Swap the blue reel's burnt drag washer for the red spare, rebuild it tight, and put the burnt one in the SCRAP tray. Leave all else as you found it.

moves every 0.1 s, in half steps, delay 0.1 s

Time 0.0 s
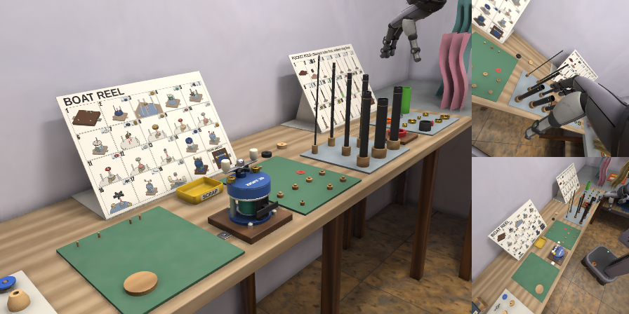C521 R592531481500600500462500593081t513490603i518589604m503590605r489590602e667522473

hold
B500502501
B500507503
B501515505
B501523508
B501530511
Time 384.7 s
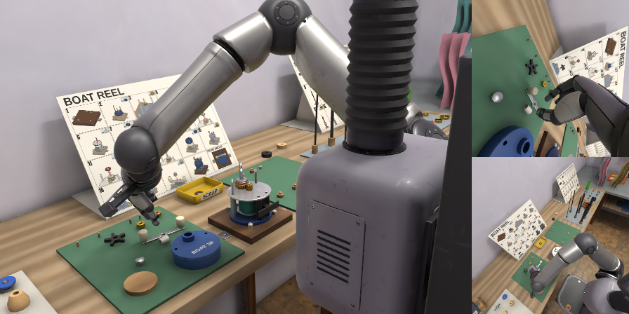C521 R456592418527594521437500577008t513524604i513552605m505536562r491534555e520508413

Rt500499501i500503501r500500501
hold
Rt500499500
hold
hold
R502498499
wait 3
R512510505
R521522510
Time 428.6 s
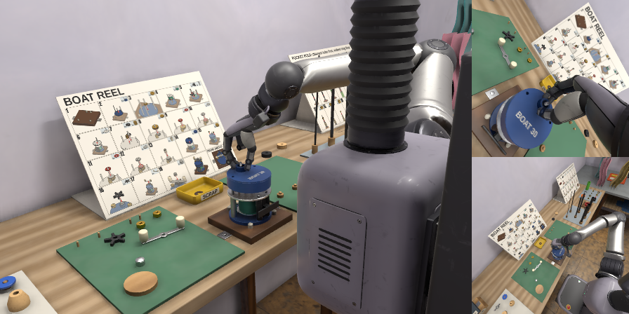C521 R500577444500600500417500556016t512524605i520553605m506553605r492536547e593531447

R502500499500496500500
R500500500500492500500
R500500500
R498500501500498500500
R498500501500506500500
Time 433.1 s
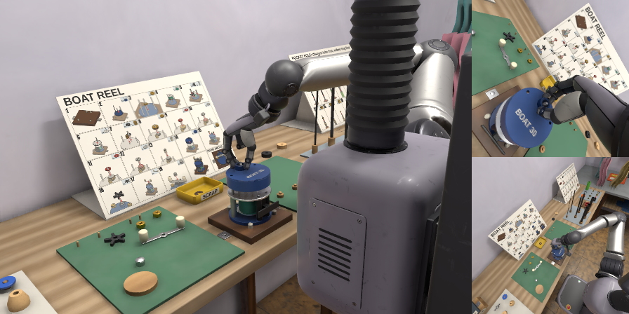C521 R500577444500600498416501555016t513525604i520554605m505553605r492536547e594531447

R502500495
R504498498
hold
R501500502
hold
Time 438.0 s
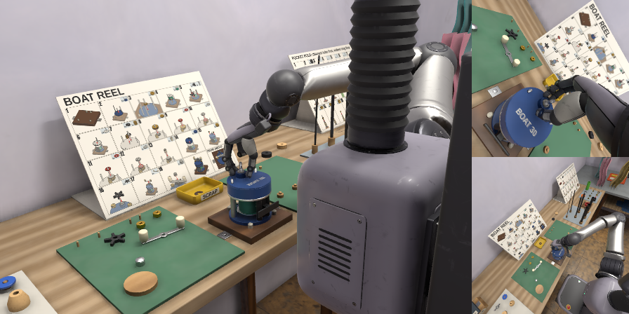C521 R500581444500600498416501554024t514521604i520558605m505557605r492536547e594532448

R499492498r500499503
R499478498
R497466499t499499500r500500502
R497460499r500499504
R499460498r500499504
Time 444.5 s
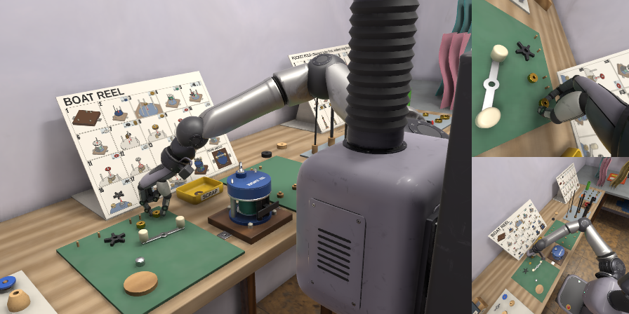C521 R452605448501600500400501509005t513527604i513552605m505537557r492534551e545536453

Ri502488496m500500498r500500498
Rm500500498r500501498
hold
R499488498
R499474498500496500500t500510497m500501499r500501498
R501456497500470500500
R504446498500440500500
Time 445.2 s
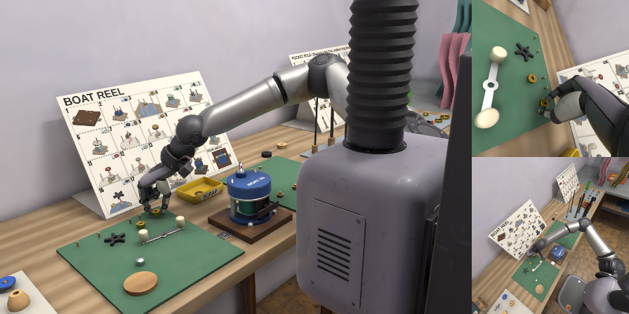C521 R451603448501600500400501509005t513527604i513552605m506537553r492535548e545535453

R507434496498418501500
R513426495498408501500e502546513
R521422492498404501500
R529422490500404500500
R536426486501404502500
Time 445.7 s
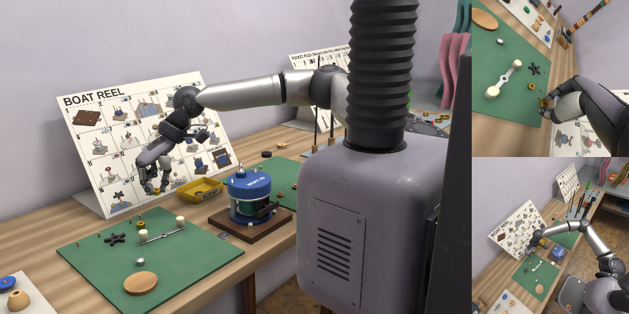C521 R454589448501600500411501455006t513527604i513552605m506538553r492535547e547542456

R543430483500404500500
R551438481500404500500
R559444479500404500500e468492489
R565454478500404500500e478496491
R571462477502404499500e481496494
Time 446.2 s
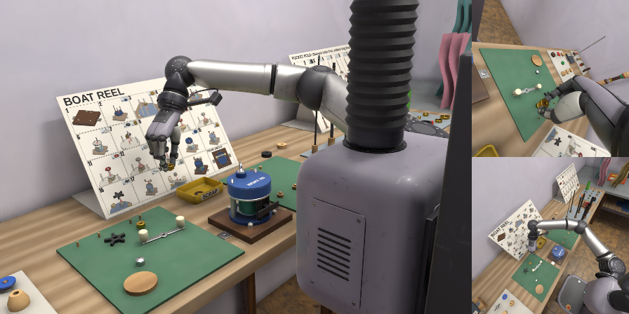C521 R463575445500600500463500407006t512527604i513552605m506538553r492535547e541542454

R573472476501404497500e492488493
R577478475501404497500e503470492
R577490475501404497500e515454490
R579498474502404499500e521440487
R573510476502404499500e521434483
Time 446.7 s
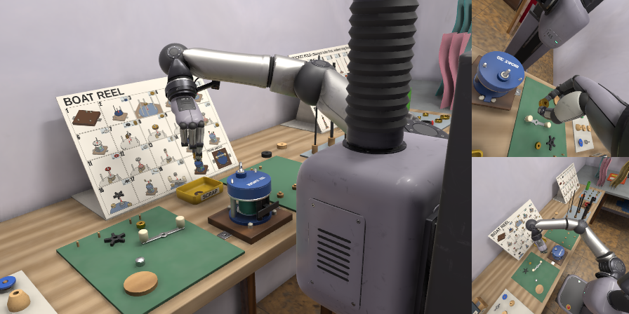C521 R479569440499600499534500406006t512527604i513552605m506538553r492535547e540538452

R565518478501406497500e517432476
R552526483501406497500e505434470
R540530486501410497500e501452475
R527530491502434499500
R517528494500464500500
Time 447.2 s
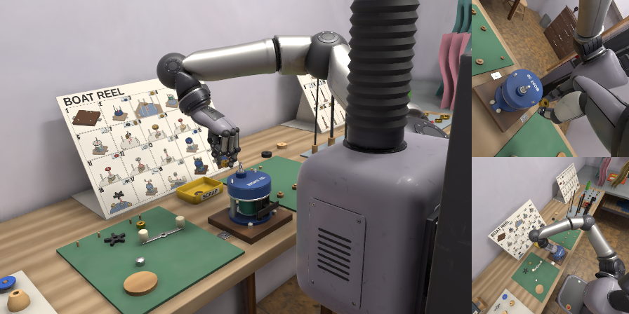C521 R493573436500600500587500451006t512527604i513552605m506538553r492535547e543524448

R507520496
hold
hold
hold
hold
Rt502510497r500501500
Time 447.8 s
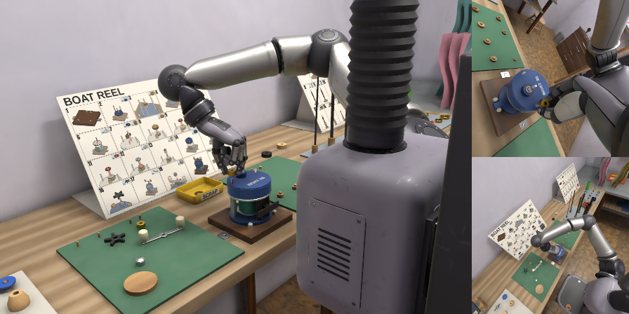C521 R495577436500600500594500465006t512527604i513552605m506538553r492535547e544524448

hold
R498502496
R498508496
R499510498
R499512498
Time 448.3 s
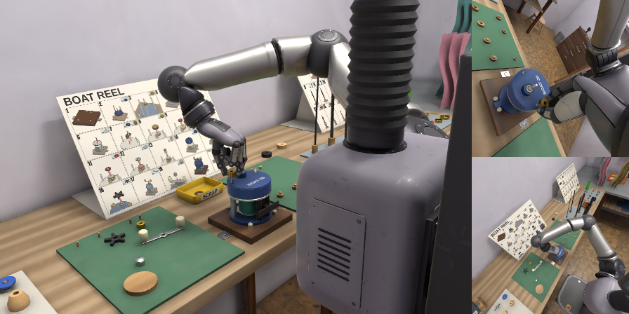C521 R495578436500600500594500465006t513527604i513552605m506538553r492536547e544524448

R501512497
R501512497
hold
hold
hold
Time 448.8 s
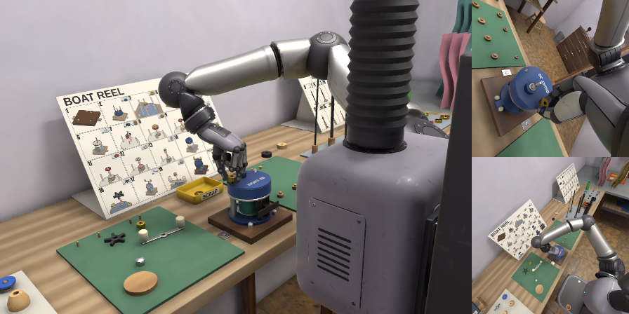C521 R495580436500600500594500465006t514527604i513552605m506538553r492536547e543525448

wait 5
R501500497502544499500
R501500497502586499500
R501498497500618500500
R502498499500626500500
R502498499500630500500
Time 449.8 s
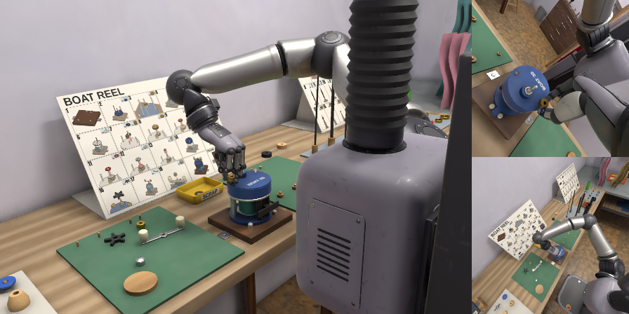C521 R495581436500600501573500432006t512526604i513550605m506538553r492536547e548525450

R502498499500630500500
R502498499500630500500
R502498499498630501500e606500498
R502498499498630501500
R501498497498630501500
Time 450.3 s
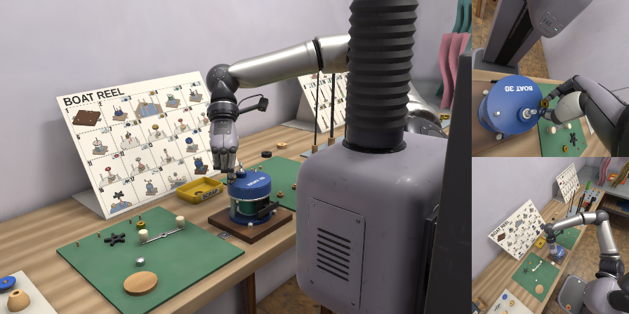C521 R494580436501600501485501401006t510526604i513550605m506538553r492536547e567524451

R503498496500628500500t505511497i501491497
R503498496500628500500
R502498495501628502500
R502498495501626502500e522402406
R504498494501608502500t506511497e510424426
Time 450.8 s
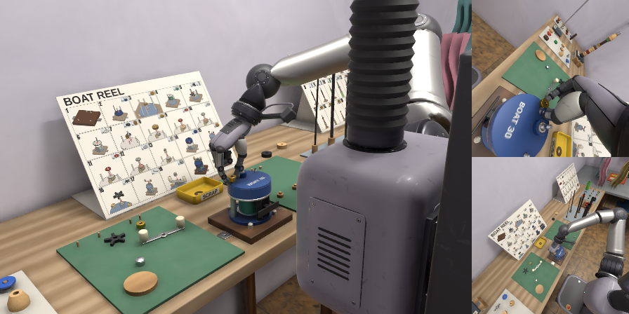C521 R495581437501600501410502457006t510526604i513551605m506538553r492536547e585517443

R504498494501588502500e508464458
R502498495499572503500e506490486
R500498496501570502500e495488489
R500498496500580500500e477474480
R499498494502592499500e461472484
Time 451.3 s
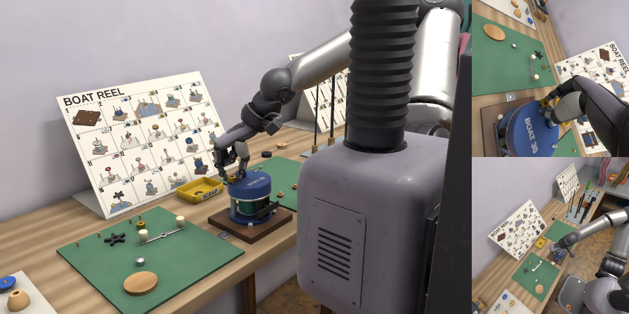C521 R495580437501600499403501524005t511527604i513552605m506538553r492536547e587507433

R499498494502606499500e444480499
R500498496503616501500e426492517
R500498496503624501500t506509498e404494519
R500498496503628501500e388482496
R497498495504602500500
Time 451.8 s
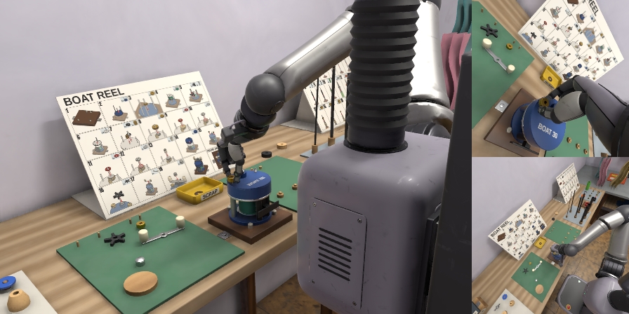C521 R496580437501600499449501586005t513528604i513552605m506538553r492536547e574504434

R497498495504560500500
hold
R498498496500506500500t502509497i502489496
hold
R496498497
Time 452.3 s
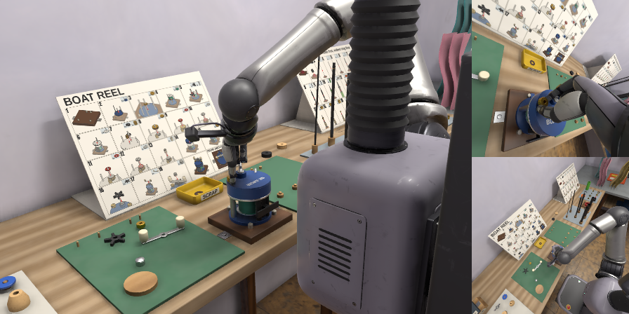C521 R496580436500600500492500600005t515527604i513552605m506538553r492536547e562500431

Rt501508498
Rt501504499i501495499
Rt501500500i500501500
Rt500499500i500502500
Rt501497500i500502500
Rt500496500i500503500
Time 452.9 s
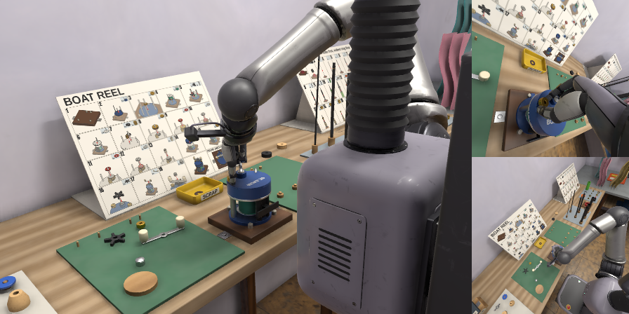C521 R496580436500600500492500600008t514526604i513555605m506538553r492536547e562500431

hold
Rt500498500
Rt499498500m500499504r500499503
R500500500500472500500m500500505r500498505
R499500498500432500500m500500505r500498506e566534538
R499500498500396500500t499499500m500501503r500499505e604572568
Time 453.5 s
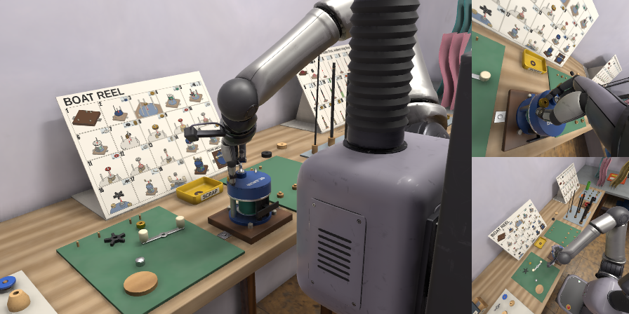C521 R495580436500600500489500599013t514522604i513557605m506537556r492535549e562501431

R500498500500378500500t499499500m500500502r500499504
R498498501500372500500m500498504
R497500499500372500500m500499504e601604545
R496498497501374502500
R497500499501380502500
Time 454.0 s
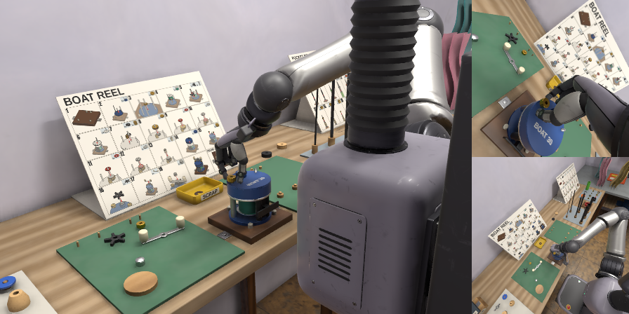C521 R495580436501600500417501556013t513521604i513557605m506536561r492533555e585518444

R497498499501384502500
R497498499501386502500
R497498499501384502500
R497498499498378501500
R497500499498372501500
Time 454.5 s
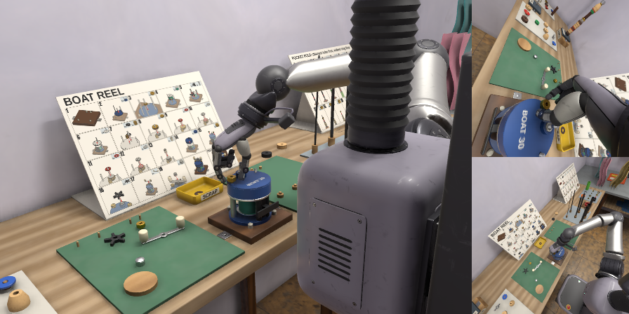C521 R495580436501600500404501471014t513521604i513557605m506537562r492533555e590532449

R496498497498370501500
R497498495499370503500
R499498494498370501500e398506520
R500500496498370501500
R499500498498372501500
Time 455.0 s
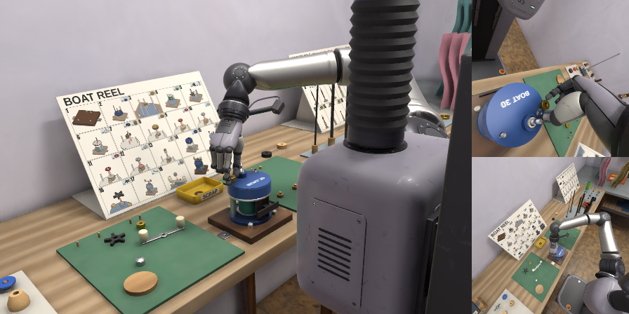C521 R495580436501600501469501405014t513521604i513557605m506537562r492533555e572533455

R498498496500372500500
R500498496500372500500
R500498496500372500500e414484481
R501500497500372500500e427458467
R502498499502382499500
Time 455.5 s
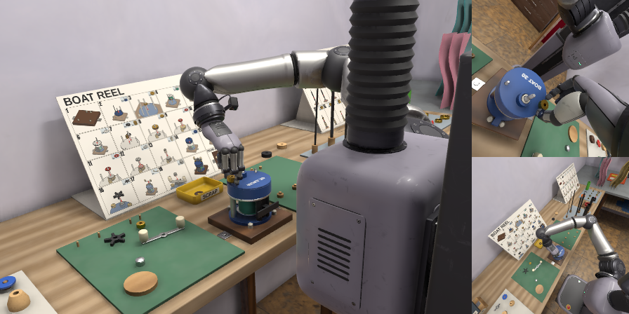C521 R495580436500600500561500421014t513521604i513557605m506537562r492533555e551532454

R501498497501418497500e464466473
hold
hold
hold
hold
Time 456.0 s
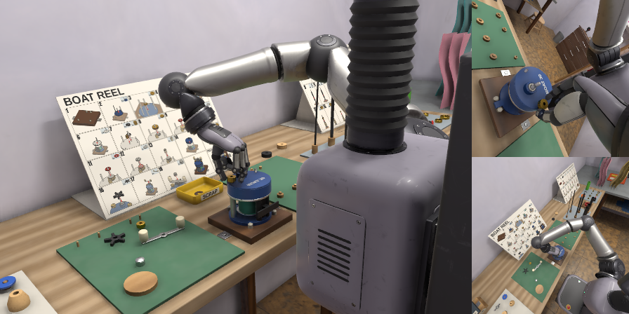C521 R495580436501600500594499465014t513521604i513557605m506537562r492533555e543526449

R500498500t500505500i500495500
R498498501501500502500
Ri500495500
R500498500501508502500t500499500i501494500
R499498498500544500500t500503499i500496499
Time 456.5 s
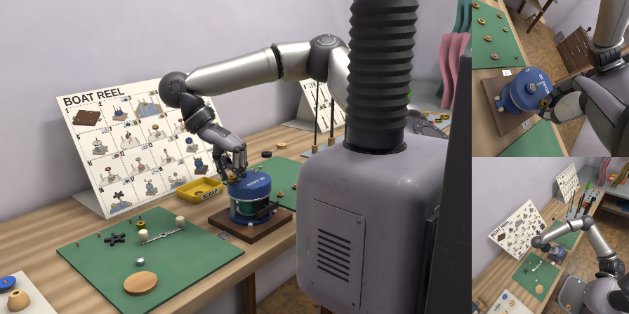C521 R495580436500600500594500465008t513524605i513553606m506537562r492533555e543526449

R499500498500584500500t500507498i501493497m500499498r500501498
R497500499500614500500t501512497i501491496m500500497r500500497
R498498501500624500500
R500498500500628500500t503511497i501491497m500500497r500500498
R500498500500630500500m500500497r500500498
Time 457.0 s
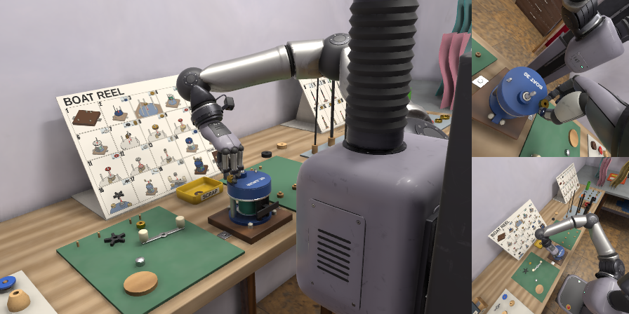C521 R495580436500600501550501414006t511526604i513551605m506537560r492534552e551526451

R499498498500630500500t504510497r500500498e602502507
R499498498498630501500m500500497r500500498
R499498498498628501500
R502498499499628503500m500500498r500501498
R501498497501628502500m500500498r500501498
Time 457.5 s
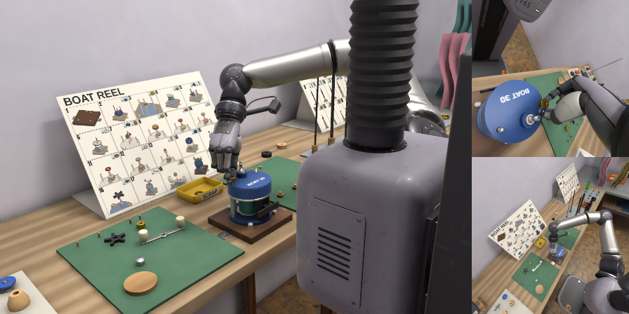C521 R494581437501600501457501410005t512526604i513551605m506537556r492534550e572526452

R501498497501628502500
R500498496501628502500
R500498496499626503500m500501498r500501499
R500496496499608503500e502400411
R503498496500590500500e497436441
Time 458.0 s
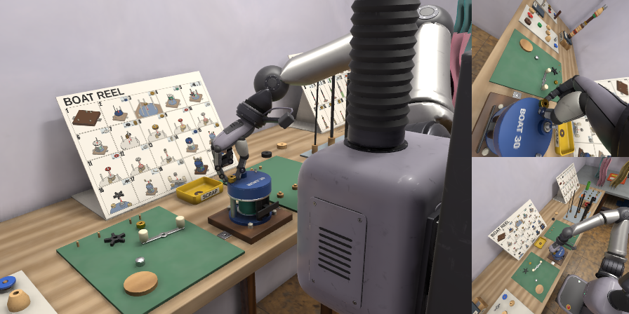C521 R495581437501600500401501484006t512526604i513551605m506538553r492535548e587515441

R501498497500576500500e497472472
R501498497501576502500e492482484
R501498497503582501500e476472479
R500498496503592501500e461474484
R500498496502604499500e442482500
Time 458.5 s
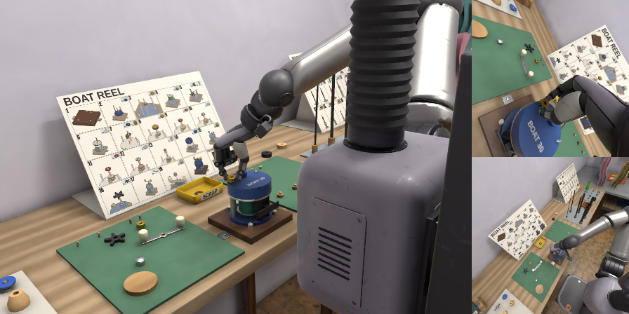C521 R495580437500600499410501544006t512527604i513552605m506538552r492536547e585506432

R499498498502616499500t504509498e425496520
R499498498503624501500e403494517
R498498496503626501500e389482493
R498498496504598500500
R497498495504556498500
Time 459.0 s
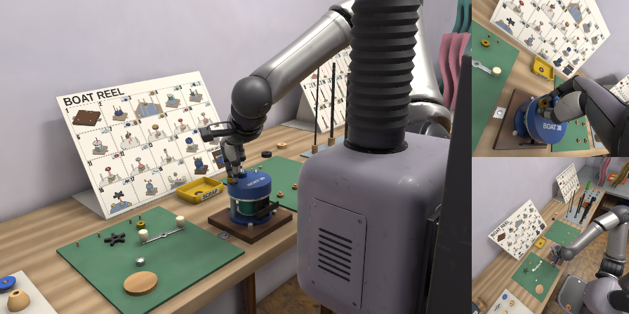C521 R495580437500600499477501597006t513526604i513551605m506538552r492536547e569503433

hold
hold
hold
Ri501491498
Rt501504499i500496499
Rt500499500i500500499
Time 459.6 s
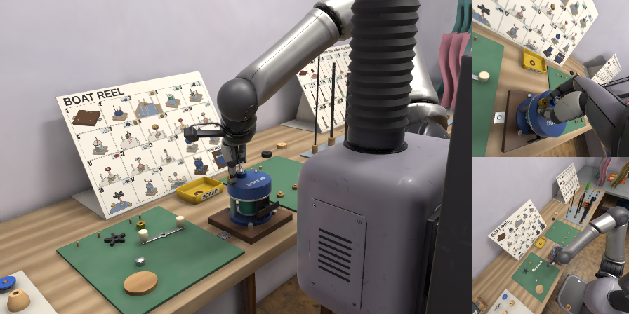C521 R495580436500600500492500600006t513526604i513552605m506538552r492536547e561500431

R497498499t500498500i500501499
Rt500497500i500502500
Rt500497500i500502500
Ri500502500
Ri500502500m500499502r500499502
R499500498500498500500m500499505r500499504
R500500500500470500500t501499500i500502500r500499504
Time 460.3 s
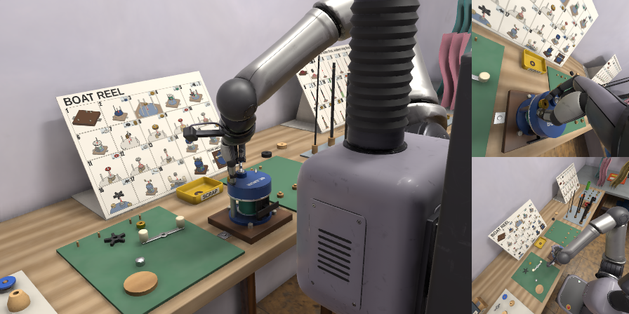C521 R495580436500600500492500600012t512522604i513555605m506538553r492536548e561500430

R500500500500428500500m499500505r500499505e573536542
R500498500498392501500t500499500r500499504e609574570
R499498498498376501500r500499504
R499498498501372502500m500500502r500500502e615606559
R497500499501372502500
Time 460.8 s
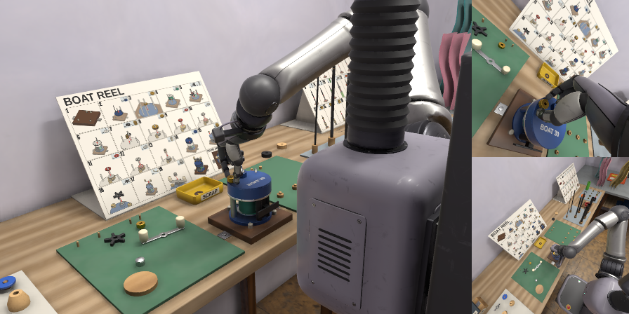C521 R495580437501600499442501582013t513521604i513558605m505537559r492534554e577510440

R497500499501376502500m500500502
R497498499501382502500m500500502
R497498499501384502500
R497498499501384502500
R497498499501382502500m500500501
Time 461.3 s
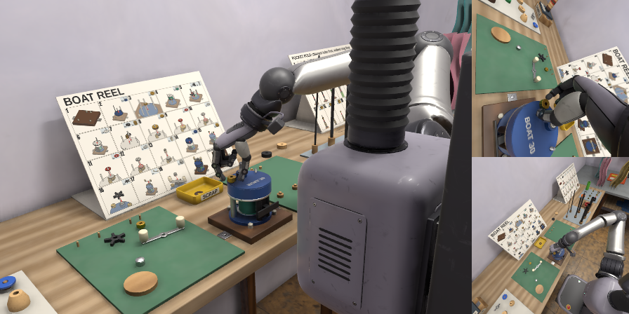C521 R495580436501600499400501504013t513521604i513558605m505537561r492534555e591528447

R497498499501378502500
R496498497501374502500
R496500497499370503500
R498500496498370501500e407506524
R498498496498370501500
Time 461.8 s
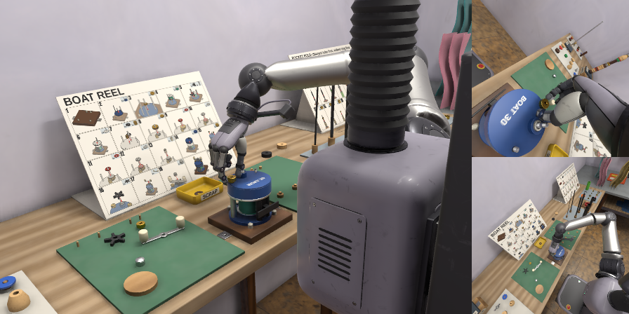C521 R495580437501600501436501423013t513521604i513558605m505537562r492534555e581533453

R498498496500370500500
R500498496500370500500
R500500496500372500500
R501500497500372500500e409502492
R501500497500372500500e417486482
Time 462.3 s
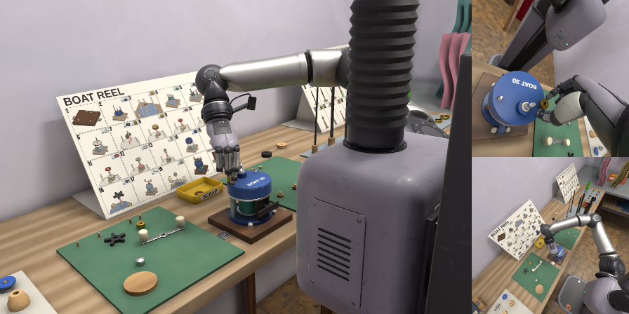C521 R495580436500600500529500404013t513521604i513558605m505537562r492534555e558533455

R501498497500372500500e427458467
R501496497502384499500
R501496497501424497500
hold
R500500500500490500500
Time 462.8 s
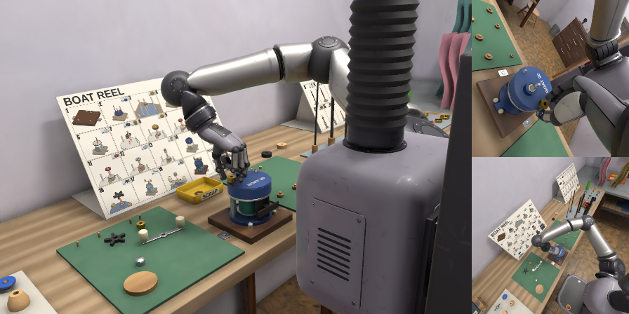C521 R495580436500600500592500461013t513521604i513558605m505537562r492534555e544527450

R499500498
hold
Rt500504500i500496500
Ri500491500
Rt500504500
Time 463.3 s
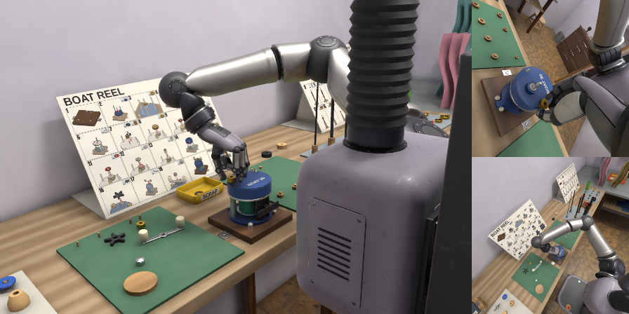C521 R495580436500600500594500465011t513523604i513556605m505537562r492534555e544527449

Rt500503500i500496500
R499498498500512500500t500499500i500499500
R499500498500552500500t501504499i501495499m500500499
R499500498500592500500t501508498i502491497m500500497r500500498
R497500499500618500500t501511497i502489496
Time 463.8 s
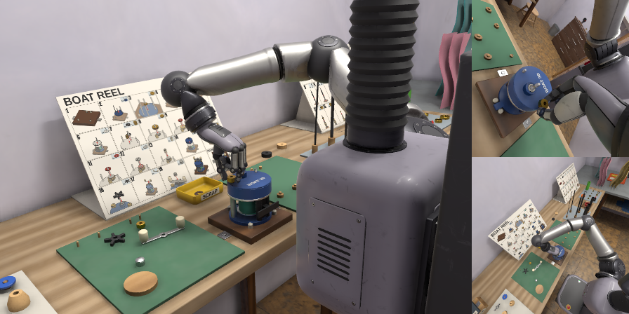C521 R495580436500600500586500450007t513525604i513552606m505537562r492534555e544527450

R497498499500626500500m500500497r500500497
R497498499500628500500t502511497i501489496m500500497
R497498499500628500500i501489497r500500498
R499498498500628500500m500500497r500500498
R499498498498628501500t503511497r500500498
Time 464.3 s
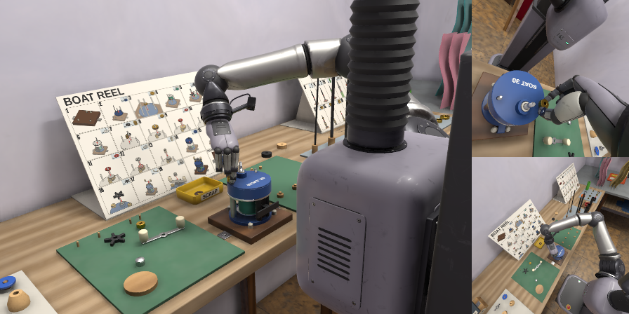C521 R494580436500600501510501400006t512526604i513551605m505537557r492534552e559527452

R500498500498630501500
R500498500498628501500m500500498r500500498
R499498498500628500500
R499498498501628502500
R499498498501628502500m500501498r500501498
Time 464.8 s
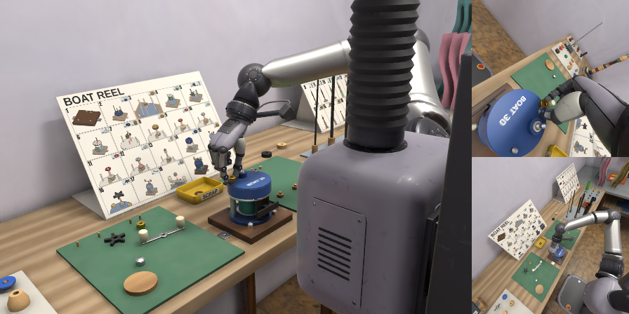C521 R494580437501600501423501436006t512526604i513551605m505537554r492534549e581524449

R500498496499622503500
R501498497498604501500e499408418
R501498497500584500500e496448448
R502500499502572499500t504511497i502490496r500501499e498482479
R502500499502574499500e490482485
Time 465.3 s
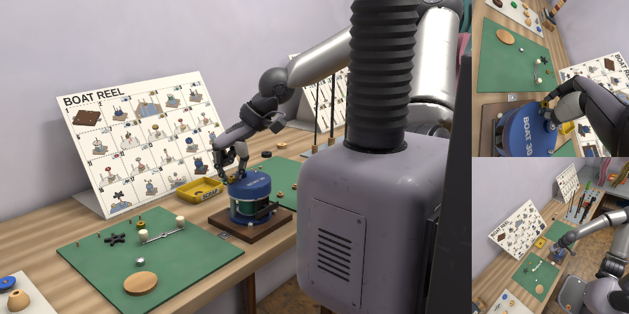C521 R495580436500600500401500511006t511526604i513551605m505538553r492535547e586508434

R502498499502584499500e472472480
R499498498502592499500e458472488
R499500498502606499500e442484505
R500500500503616501500e421498522
R500498500504626500500e401494516
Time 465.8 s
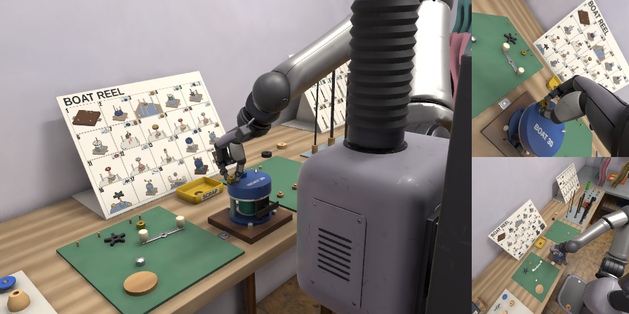C521 R495581436500600499429501571005t512527604i513552605m505538553r492536546e580503432

R499498498504626498500
R498498496504594498500
R498498496502552499500
hold
hold
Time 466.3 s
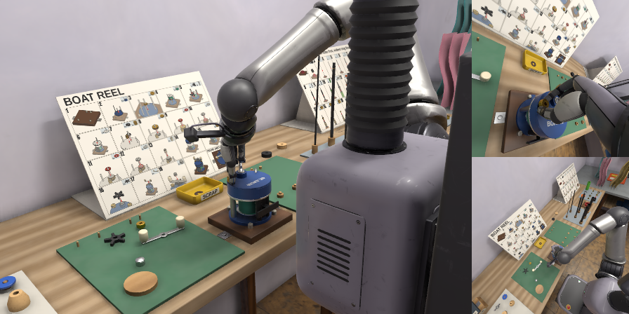C521 R495580437500600500492500600006t513526604i514552605m505538553r492536546e562500430

Rt502506499i500492498
Rt502503499i500495499m500500501r500500501
Rm500499502r500500502
Rt501502499i500497499m500500501r500500501
Rt500501500i500499500m500500499r500500499
Rt500499500i500501500
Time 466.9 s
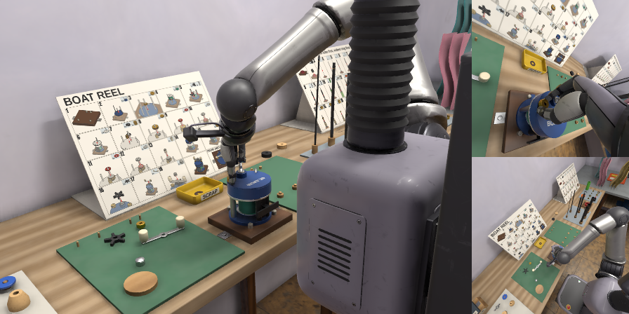C521 R495580436500600500492500600008t513525604i513553606m505538553r492536547e561500430

Rt500498500i500502500
Rt500496500i500503500
Ri500503500
Rt500498500i500503500m500500502r500500501
Rm500500505r500499504
Rr500499506
Rm500499504
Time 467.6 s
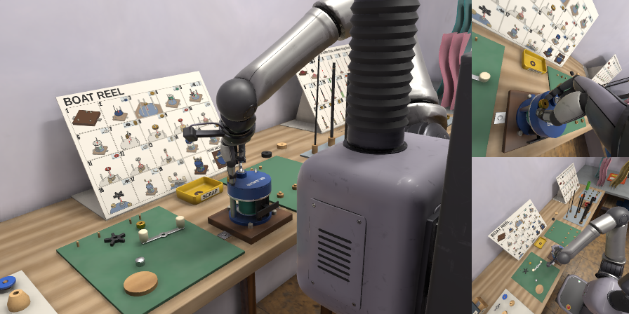C521 R495580436500600500492500600013t513522604i513557606m506537554r492535547e561500430

R499498498500484500500m500500502r500499505e515508512
R499498498500444500500m500500502
R499500498500404500500t500499500m500500502r500499503e595560564
R500500500500382500500e620588574
R500500500500374500500m500500502r500500501
